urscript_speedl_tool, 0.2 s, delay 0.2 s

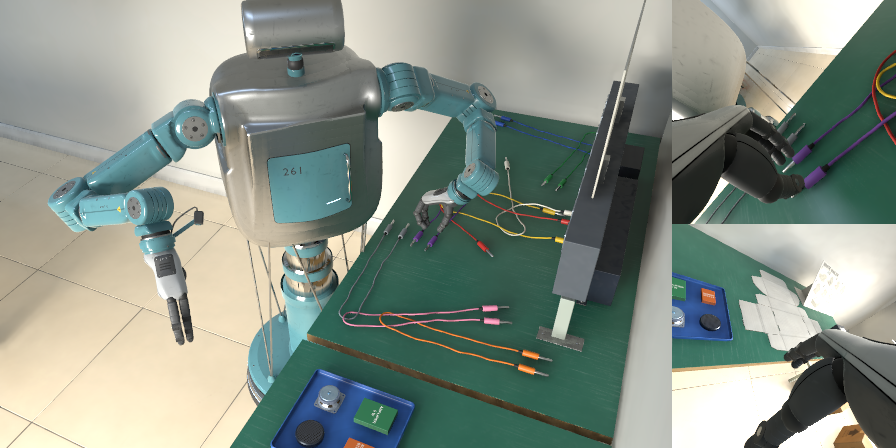R -334 879 849, 0 100 0, 29 0 -96, 96, tips 15 -12 123, 21 106 124, 4 106 125. L 214 1051 1317, -7 100 -3, 85 5 -53, 24, tips 15 -27 124, 21 -66 126, 4 -67 126. Base. Camera 1114, -3 62 79, 100 4 0

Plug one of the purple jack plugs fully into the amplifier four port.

speedl(in_tool([0.000, 0.000, 0.000, 0.00, 0.00, 0.00]), a=5) # right
rq_move(0) # right
set_thumb([0.000, 0.000, 0.000]) # right
set_index([0.000, 0.000, 0.000]) # right
set_middle([0.000, 0.000, 0.000]) # right
speedl(in_tool([0.011, 0.006, 0.040, 0.00, 0.00, 0.00]), a=5) # left
rq_move(191) # left
set_thumb([0.000, 0.000, 0.000]) # left
set_index([0.000, 0.000, 0.000]) # left
set_middle([0.000, 0.000, 0.000]) # left
set_base([0.000, 0.000, 0.00])
